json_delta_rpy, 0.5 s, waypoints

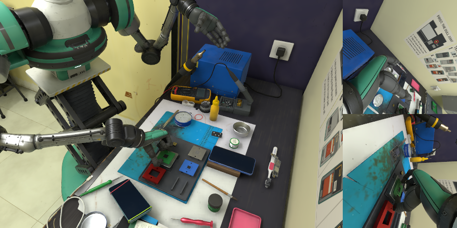R 532 -1 24, 59 16 -79, -26 97 0, 27, tips 16 18 107, 16 76 108, 6 45 64, -10 41 57, -22 41 52. L 458 315 329, 67 -70 -25, -60 -71 36, 96, tips 15 12 123, 21 -106 124, 4 -106 125, -13 -107 122, -28 -104 102. Camera 881 -373 660, -50 56 -66, 75 67 0

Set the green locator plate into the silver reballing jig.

{"right": {"position": {"x": 0.4, "y": 0.2, "z": -2.4}, "rotation": {"roll": -0.1, "pitch": -0.1, "yaw": 0.0}, "grip": 0.33, "thumb": {"thumb_x": -0.1, "thumb_y": -2.7, "thumb_z": 1.0}, "index": {"index_x": 0.0, "index_y": 3.0, "index_z": 0.1}, "middle": {"middle_x": 0.0, "middle_y": 0.0, "middle_z": -0.1}, "ring": {"ring_x": 0.7, "ring_y": -0.5, "ring_z": 0.5}, "little": {"little_x": 0.5, "little_y": -0.2, "little_z": 0.6}}, "left": {"position": {"x": -0.1, "y": 0.0, "z": 0.1}}}
